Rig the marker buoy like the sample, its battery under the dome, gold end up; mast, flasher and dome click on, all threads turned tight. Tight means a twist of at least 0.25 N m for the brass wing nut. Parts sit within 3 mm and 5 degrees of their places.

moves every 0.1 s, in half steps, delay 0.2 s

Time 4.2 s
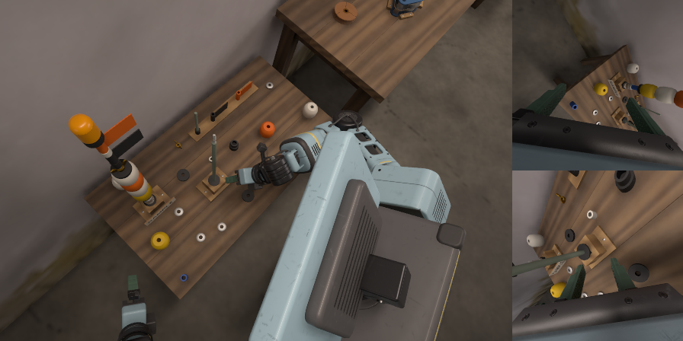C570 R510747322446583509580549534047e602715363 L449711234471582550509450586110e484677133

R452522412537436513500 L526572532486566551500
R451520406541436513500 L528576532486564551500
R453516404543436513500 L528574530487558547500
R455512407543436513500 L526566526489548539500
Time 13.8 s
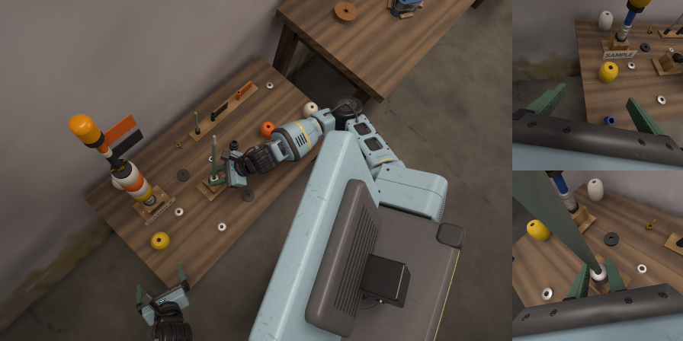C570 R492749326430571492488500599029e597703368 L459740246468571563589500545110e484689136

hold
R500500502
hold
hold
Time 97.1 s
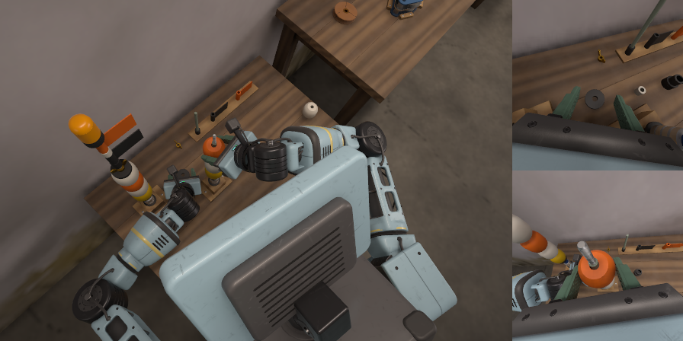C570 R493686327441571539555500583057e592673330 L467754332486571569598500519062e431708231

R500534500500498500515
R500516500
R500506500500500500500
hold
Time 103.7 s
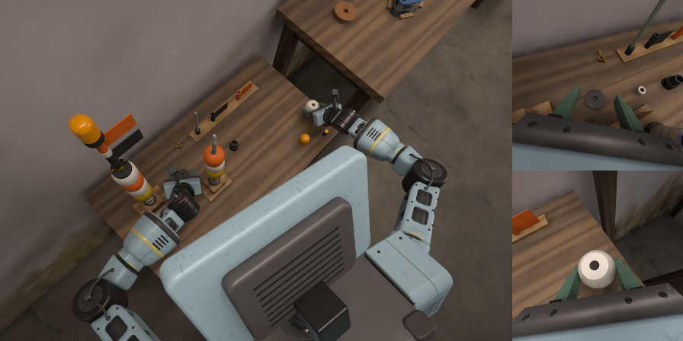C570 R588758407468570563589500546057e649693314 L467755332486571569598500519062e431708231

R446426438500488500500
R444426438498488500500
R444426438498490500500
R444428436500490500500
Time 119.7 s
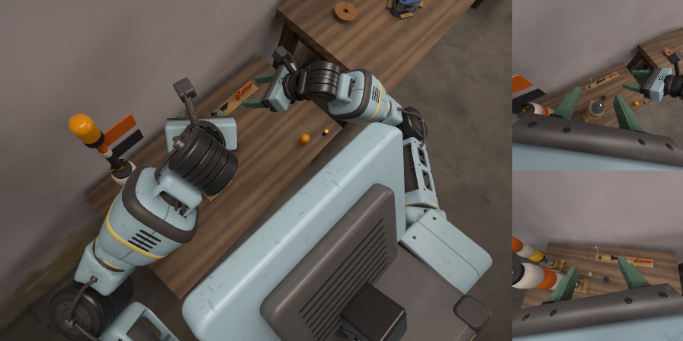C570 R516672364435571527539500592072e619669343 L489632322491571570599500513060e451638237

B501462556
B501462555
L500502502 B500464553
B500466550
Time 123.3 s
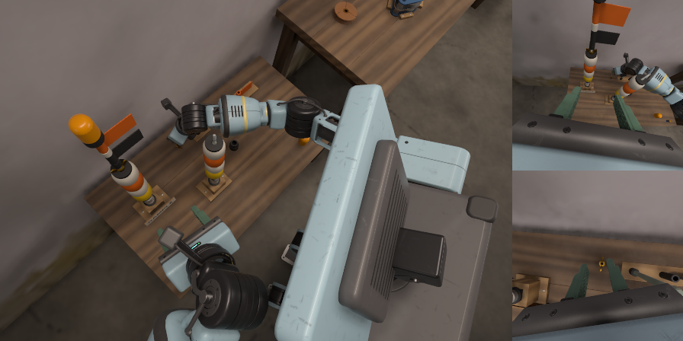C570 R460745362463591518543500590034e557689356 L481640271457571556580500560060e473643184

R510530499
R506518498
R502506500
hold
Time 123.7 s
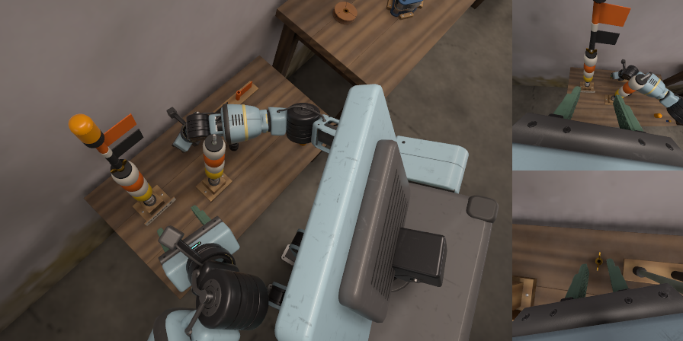C570 R462756362462591518543500590034e559694354 L481640271457571556580500560060e473643184

hold
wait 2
R496514502
R492528503
R488542503
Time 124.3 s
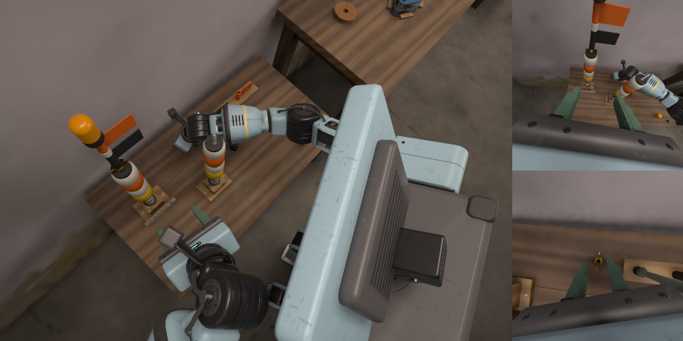C570 R462756362462591518543500590034e559694354 L482640271457571556580500560060e473643184

R488544505
R490538505500502502500
R494528504
R496514502
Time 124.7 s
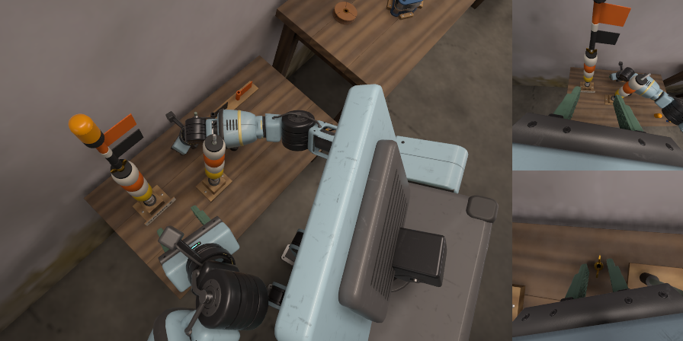C570 R460765363462591518543500590034e555696348 L481640271457571556580500560060e473643184

hold
hold
R500500498
R500500500500500500474
hold
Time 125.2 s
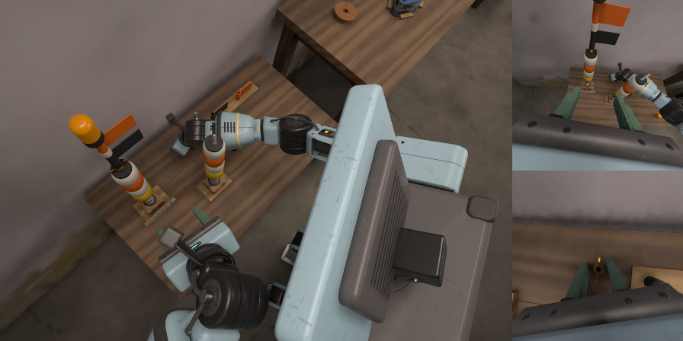C570 R459767364461590518544500590034e553696346 L482640271457571556580500560060e473643184

R500500500
hold
hold
hold
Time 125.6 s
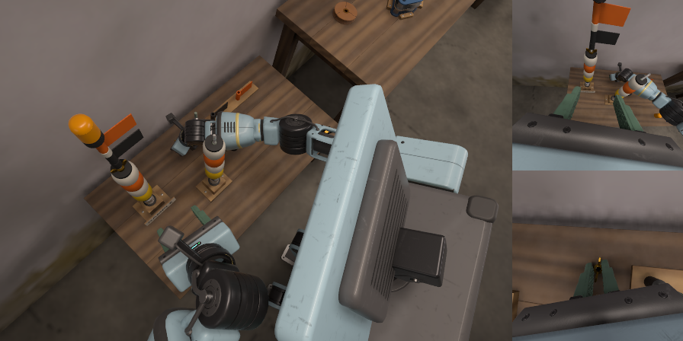C570 R459768364461590518544500590016e553696346 L481640271457571556580500560060e473643184

R500474500
R506448500
R530438500
R558450496500498498500
R580466506
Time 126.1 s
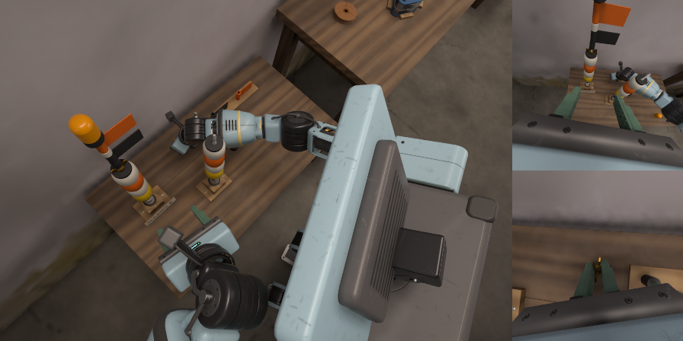C570 R459764364461590518544500590015e555695349 L481640271457571556580500560060e473643184

R594486525500500498500e589500571
R602508529
R597522517
R572532505
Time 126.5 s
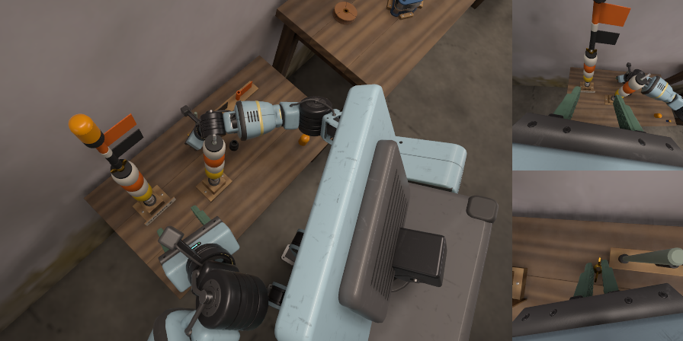C570 R475754365462590519543499590015e571696364 L481640271457571556580500560060e473643184

R540538499 L500500498
R516540499
R504540498
R500532500
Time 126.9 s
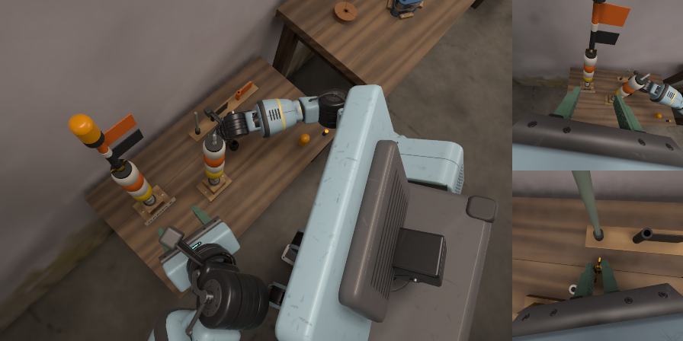C570 R490760368462591519543499590015e585698370 L482640271457571556580500560060e473643184

R500522500
R500512500
R500504498500500500518
R500500500
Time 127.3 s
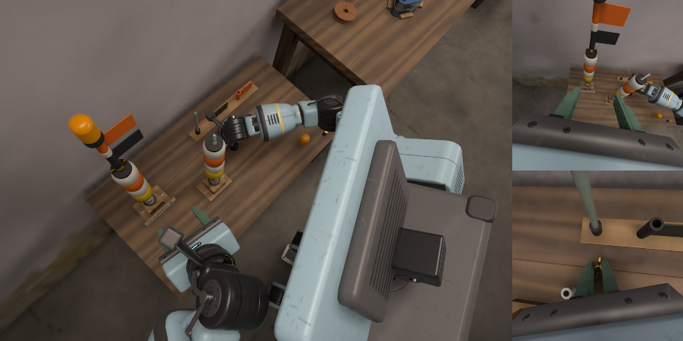C570 R491767368462591519543499590015e585700368 L482640271457571556580500560060e473643184

hold
hold
hold
hold
R510480497
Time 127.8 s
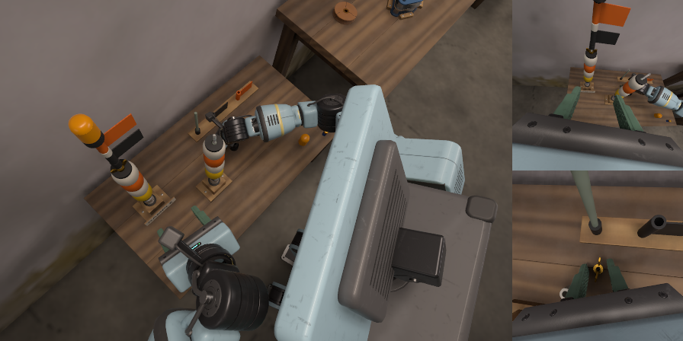C570 R491768367462591519543499590033e585700368 L482640271457571556580500560060e473643184

R520458497498502498500
R529444516495510492500
R532442534489516485500
R537448543485520479500
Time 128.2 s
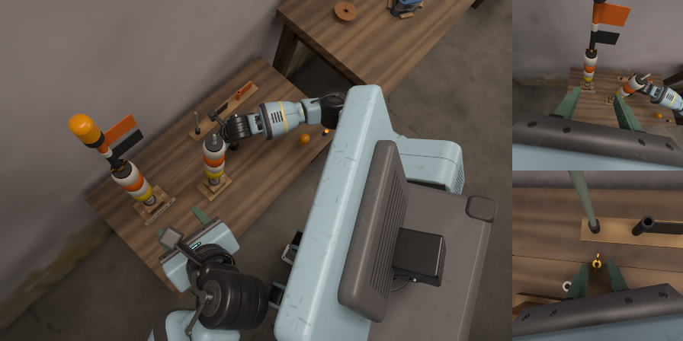C570 R493763367463591519544499590033e587699370 L482640271457571556580500560060e473643184

R542462535484520477500
R529492508484522477500
R509520481484522477500
R480526467483522479500
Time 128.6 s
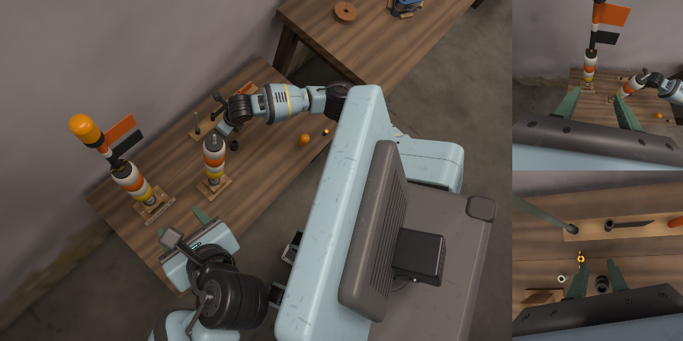C570 R500752374477597513556501583033e589692374 L482640271457571556580500560060e473643184

R460518465485520481500
R458510471489514485500
R467506480495510490500
R481504489496506494500
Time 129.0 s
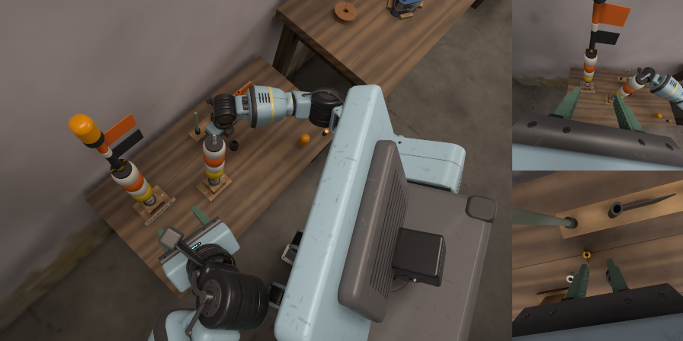C570 R497757368496600502569501572033e577694368 L482640271457571556580500560060e473643184

R488500495
R494500498
R498500500500502500500
hold
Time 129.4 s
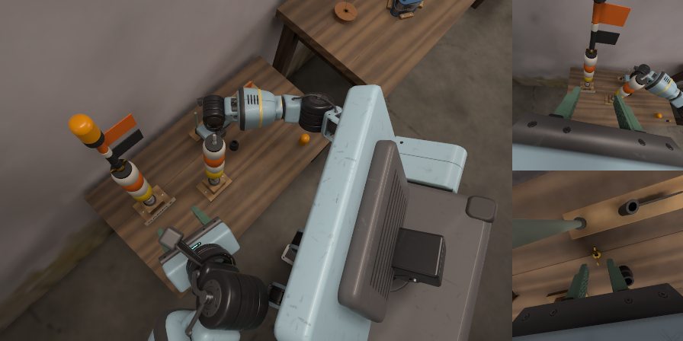C570 R493757366500600500572500570033e569694364 L482640271457571556580501560060e473643184

R500500500500500500500
hold
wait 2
Re497482508
Re495468516
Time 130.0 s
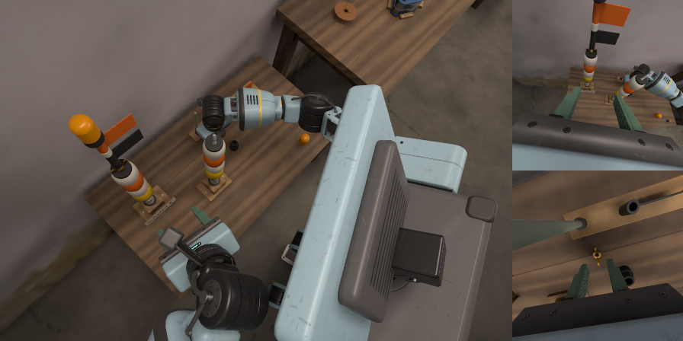C570 R493757366500600500572500569033e569694363 L482640271457571556580500560060e473643184

Re495464516
R502502500e493466514
Re491464513
Re491464511
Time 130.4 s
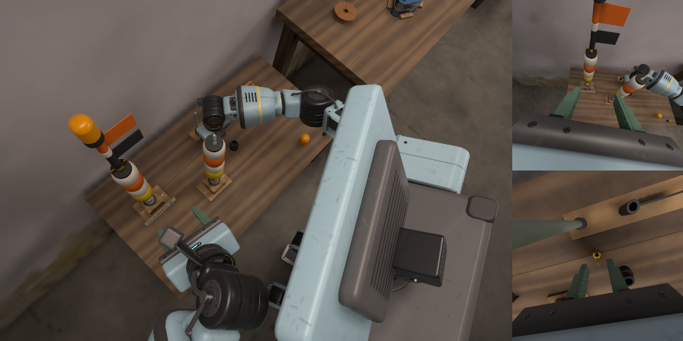C570 R493757366500600500572500569033e568689366 L482640271457571556580500560060e473643184

Re489464509
Re487464507
R502500500e488466505
R502500500e486464503
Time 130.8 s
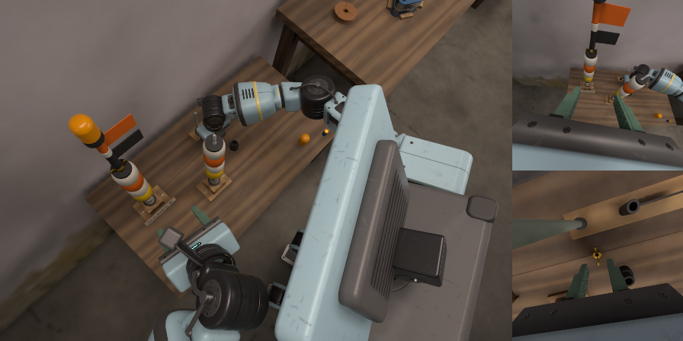C570 R492757366500600500572500569033e566681368 L482640271457571556580500560060e473643184

Re484464501
R500500500500500498500e482466497
R500500500e482466495
R500500500e484466495
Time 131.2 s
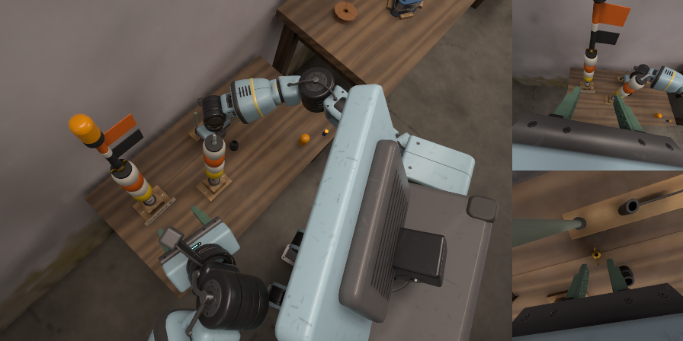C570 R493757366500600500572500569033e564673369 L482640271457571556580500560060e473643184

Re486470495
hold
hold
hold
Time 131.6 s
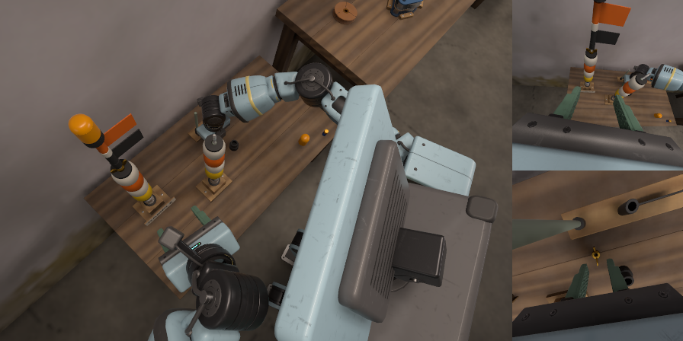C570 R493757366500600500572500569033e560666368 L482640271457571556580500560060e473643184

R500514500
R498528502500502500500
R494540502500504500500
R494544504500506500500
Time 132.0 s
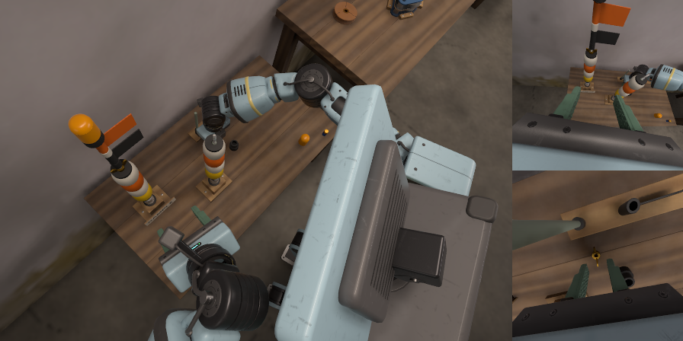C570 R493759366500600500573500569033e560666367 L482640271457571556580500560060e473643184

R496538502
R498528502
R498514502
hold
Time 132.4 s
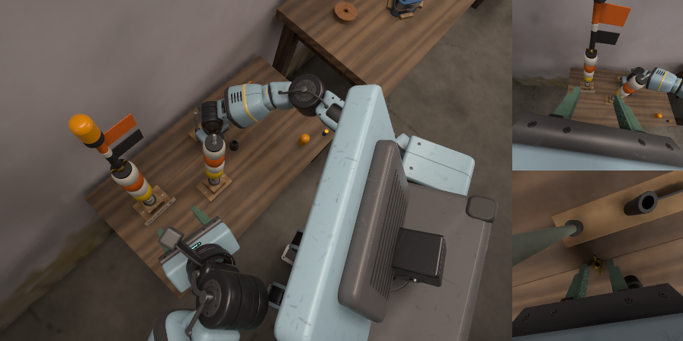C570 R491767366500600500575500567033e558673364 L482640271457571556580500560060e473643184

hold
hold
R502500500500500500474
hold
R500500500
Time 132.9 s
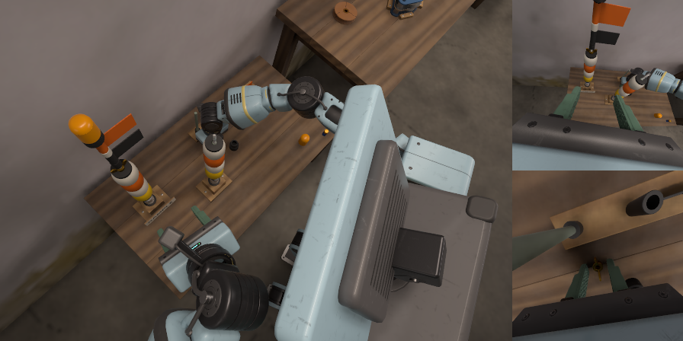C570 R491769367500600500575500567033e557674363 L482640271457571556580500560060e473643184

hold
hold
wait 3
R498474500e500476506
R500446498500502502500
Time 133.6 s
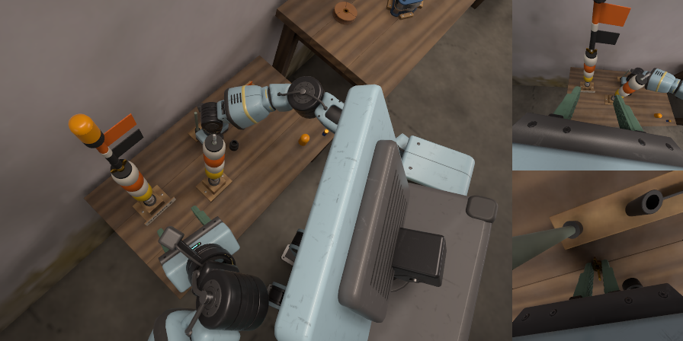C570 R491769367500600500575500567017e557674363 L482640271457571556580500560060e473643184

R504416494500508502500
R515404489500514500500
R517394485500518500500e526424530
R521394483500518498500
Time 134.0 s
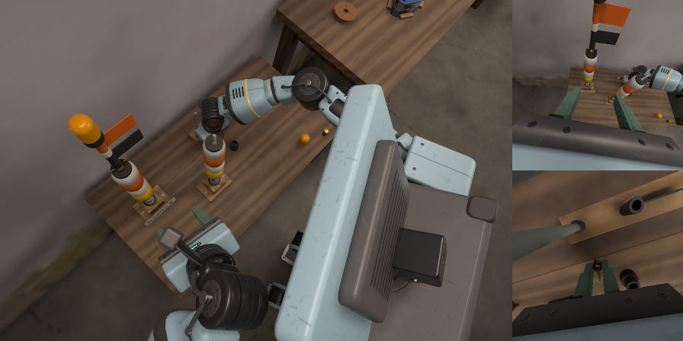C570 R492759366499600500576500565017e559667367 L481640271457571556580500560060e473643184

R525394484500518498500
R525396484498516500500
R527396486498510500500e537438519
R529396486
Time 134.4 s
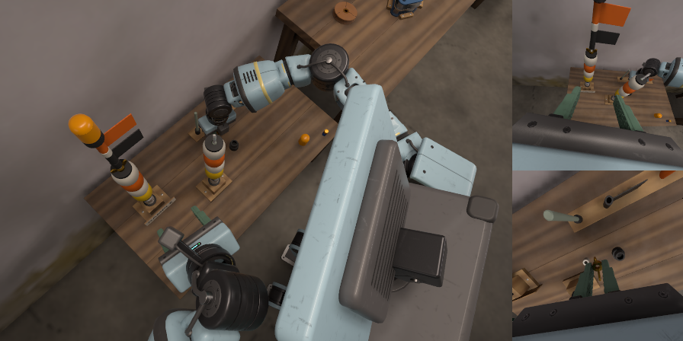C570 R495739363499600501583500556017e566651373 L482640271457571556580500560060e473643184

R529396486500496498500
R529396486500490498500
R531396486500488498500e536450505
R533398486500488498500e536450503
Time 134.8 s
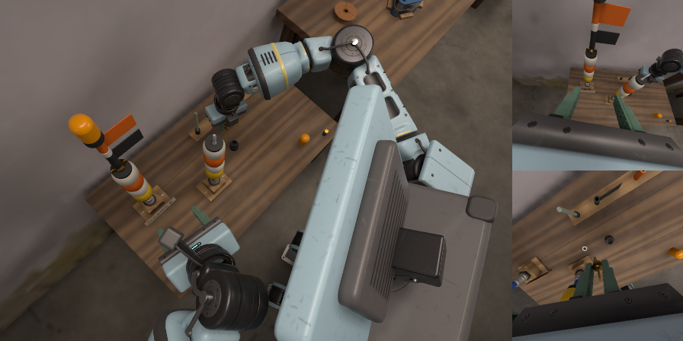C570 R502714359499600500586501552017e575640377 L482640271457571556580500560060e473643184

R529398482500488500500e528454498
R524400476500486500500e523456494
R514402467500484498500
R501402456500482498500
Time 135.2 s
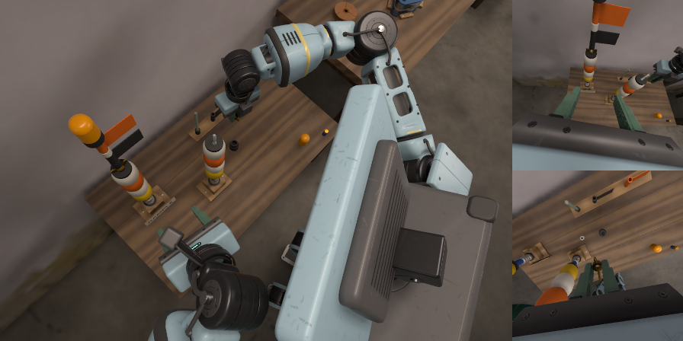C570 R509691356499600500581501559017e582629377 L482640271457571556580500560060e473643184

R490412445500474498500
R478422438500466500500e466460466
R469432432500464500500e457462459
R463440429500464500500e449468454
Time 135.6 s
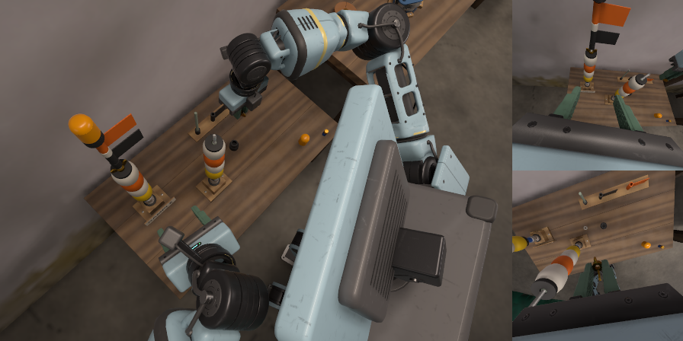C570 R510671346500600500571500571017e581621373 L482640271457571556580500560060e473643184

R459454431498466500500e447478454
R460464439498470500500e451484456
R471478458500480500500e464490467
R484488475500488500500
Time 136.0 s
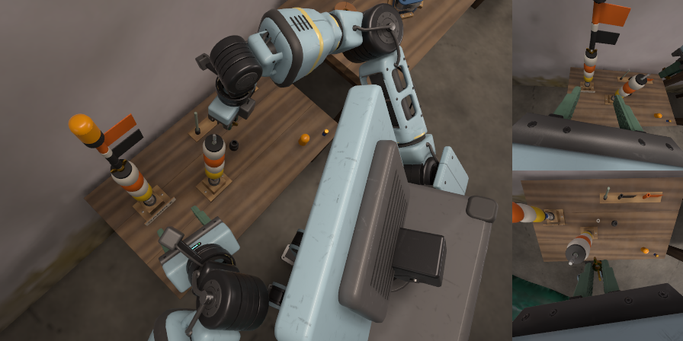C570 R502658332500600500549500587017e571614364 L482640271457571556580500560060e473643184

R491494487500494500500
R493496491500496500500
hold
hold
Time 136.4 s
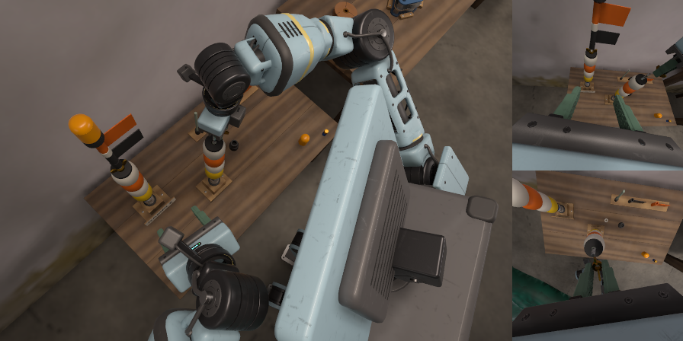C570 R498654325500600500540500592017e566613359 L482640271457571556580500560060e473643184

hold
hold
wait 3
R492508503
R484514505500500502500
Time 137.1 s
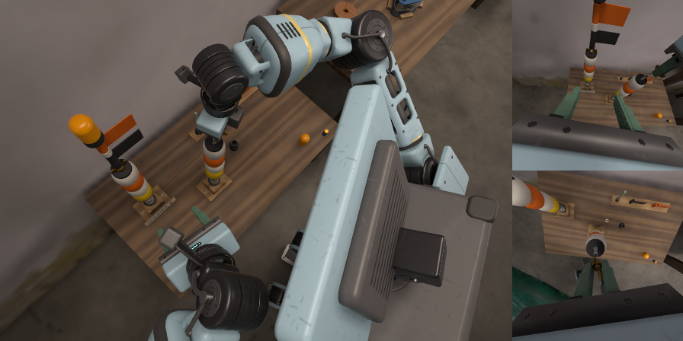C570 R497654324500600500539500592017e565613358 L482640271457571556580500560060e473643184

R486518505
R492514503
R498510502
R500508500
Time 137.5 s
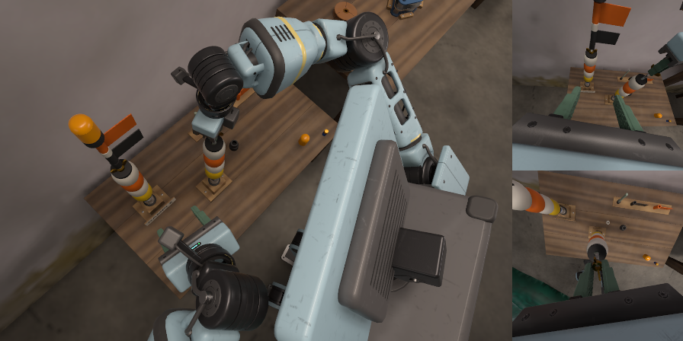C570 R495657325499600500539501592017e564614358 L481640271457571556580500560060e473643184

hold
R500502500498500500500
hold
hold
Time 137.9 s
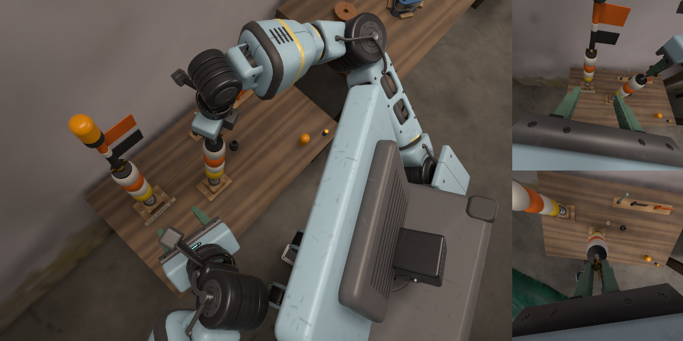C570 R495658325499600500539501592017e563615359 L482640271457571556580500560060e473643184

hold
R500500498
R500504498
R500508500
R500510500
R500510500
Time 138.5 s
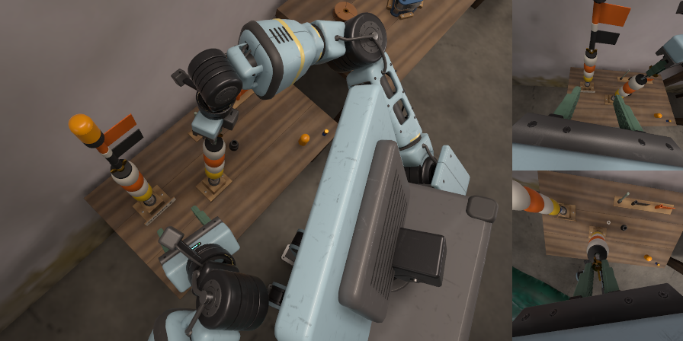C570 R495659325499600499539501592017e563615359 L482640271457571556580500560060e473643184

hold
hold
hold
R500514500e502498500
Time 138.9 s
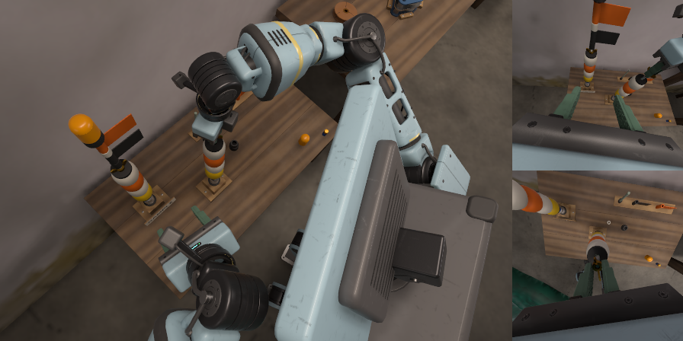C570 R495661325499600499539501592017e563616359 L482640271457571556580500560060e473643184

R500528500
R500534500502500500500
R500530500502508500500
R500518500500546502500
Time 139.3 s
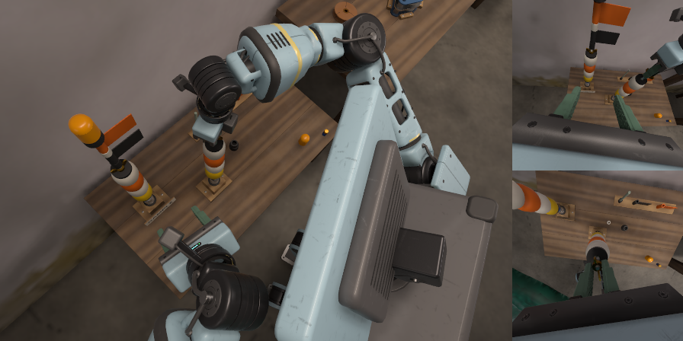C570 R495663325499600499539501592017e563617360 L482640271457571556580500560060e473643184

R500506502500586502500e506484494
R502500502500608500500
R500498500502612500500e505474486
R500500500502612500500
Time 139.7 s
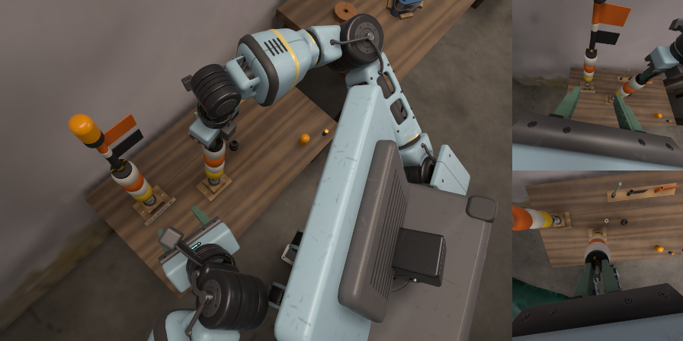C570 R495668325499600500566501575017e564617360 L482640271457571556580500560060e473643184

R500500500502612502500e505474484
R502502500502612502500
R502498500500610502500e505474482
R500498500500612500500
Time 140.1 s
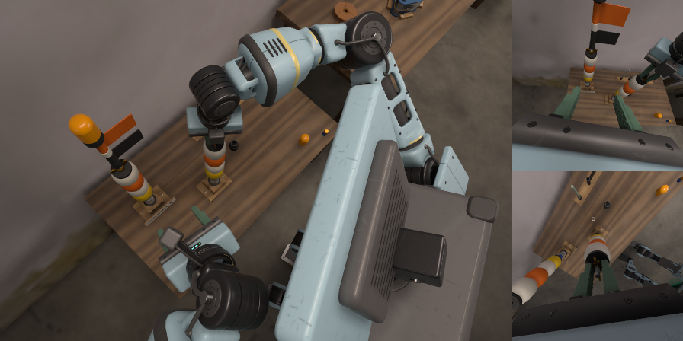C570 R495668325499600501600500502017e564612357 L482640271457571556580500560060e473643184

R500500500500612500500
R500500500502610500500
R500500500502608502500e500496498
R500500500502606502500
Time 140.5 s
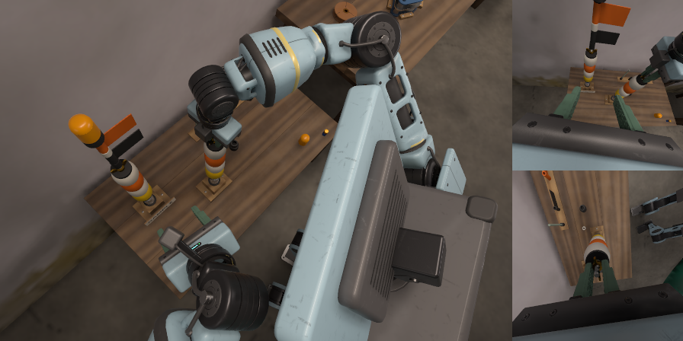C570 R495668325500600501576500436017e565607354 L482640271457571556580500560060e473643184

R502502500500606502500e500502502
R500500500500606502500e498504502
R500500500500606500500
R500500500502606500500e500500500
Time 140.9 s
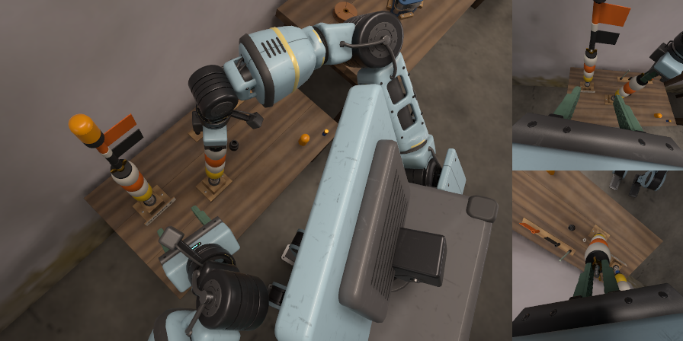C570 R495668325501600501498501400017e565606353 L482640271457571556580500560060e473643184

R500500498502606500500
R500500500500608502500e502500502
R500498500502608502500
R502498500502606502500e502500502
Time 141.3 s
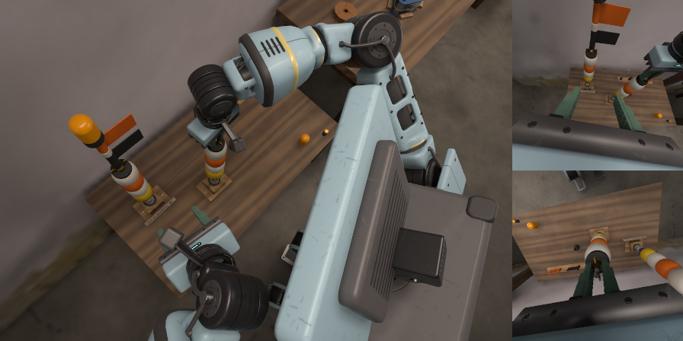C570 R495668325502600500428501431017e565606353 L482640271457571556580500560060e473643184

R500498500502606502500
R500498502500588500500e502498500
R500498500500546500500
hold
